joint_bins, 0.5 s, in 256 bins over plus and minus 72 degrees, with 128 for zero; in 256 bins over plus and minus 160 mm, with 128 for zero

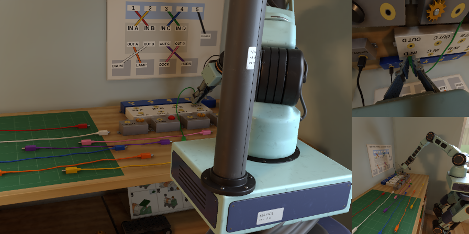R joints 32 53 11 87 64 20 -100, 716 -185 61, 63 17 -76, -26 97 1, 12. Torso joints 350. Base. Camera -597 453 501, 87 -37 -34, -37 -93 6

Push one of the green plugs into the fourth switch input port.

128 128 128 128 128 128 128 45 128 128 128 128
